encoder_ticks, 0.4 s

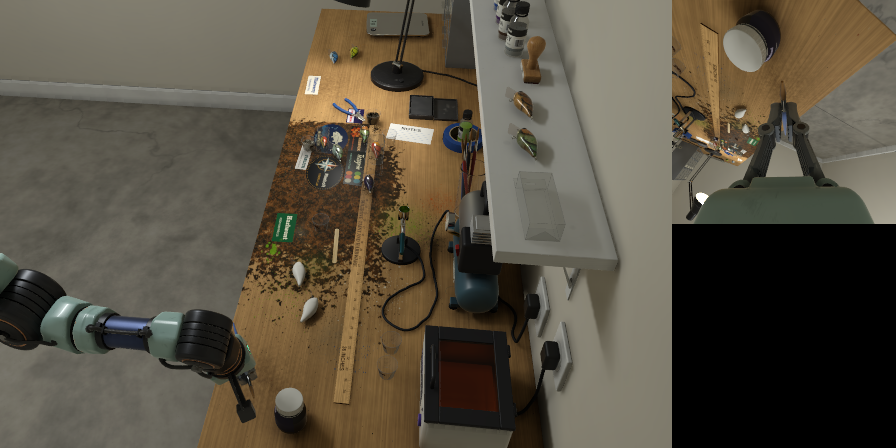R joints -83 31 71 23 -100 55, -23 530 115, -38 7 -92, 49 -83 -27, 6. Torso joints 607. Base. Camera 597 781 1088, -72 -10 -69, -14 99 -1
1106,2397,2860,2308,915,2668,6,607,0,0,2048

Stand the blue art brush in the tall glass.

1050,2405,2925,2262,926,2552,0,607,0,0,2048
